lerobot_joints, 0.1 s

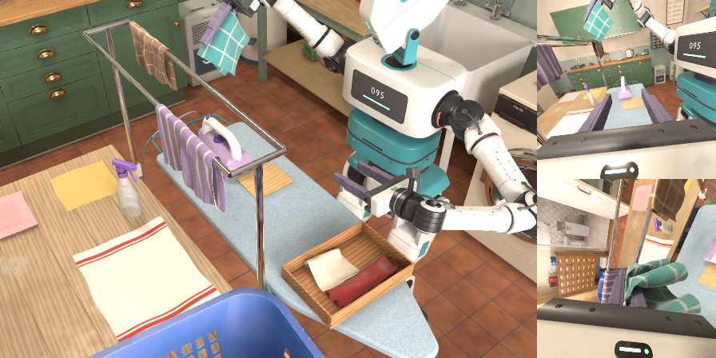R joints -34 133 84 85 -84 89 128, 534 -276 1422, 74 2 -67, -67 -1 -74, 9. L joints 54 66 -43 101 -27 71 108, 417 151 1182, -8 -98 -17, -100 8 -3, 69. Torso joints 398. Base. Camera 1276 843 2102, -49 -58 -66, -76 65 -1
{"right_j1.pos": -33.9, "right_j2.pos": 133.5, "right_j3.pos": 83.7, "right_j4.pos": 85.4, "right_j5.pos": -83.6, "right_j6.pos": 89.3, "right_j7.pos": 127.8, "right_grip.pos": 7, "left_j1.pos": 53.7, "left_j2.pos": 66.4, "left_j3.pos": -43.2, "left_j4.pos": 100.8, "left_j5.pos": -27.5, "left_j6.pos": 71.1, "left_j7.pos": 107.8, "left_grip.pos": 54, "t1.pos": 398.5, "forward.pos": 0.0, "left.pos": 0.0, "turn_left.pos": 0.0}

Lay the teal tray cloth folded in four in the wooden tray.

{"right_j1.pos": -33.8, "right_j2.pos": 127.9, "right_j3.pos": 85.5, "right_j4.pos": 92.0, "right_j5.pos": -82.4, "right_j6.pos": 84.6, "right_j7.pos": 125.9, "right_grip.pos": 6, "left_j1.pos": 53.6, "left_j2.pos": 66.4, "left_j3.pos": -43.2, "left_j4.pos": 100.8, "left_j5.pos": -27.5, "left_j6.pos": 71.1, "left_j7.pos": 107.8, "left_grip.pos": 54, "t1.pos": 398.5, "forward.pos": -0.1, "left.pos": 0.0, "turn_left.pos": 0.0}
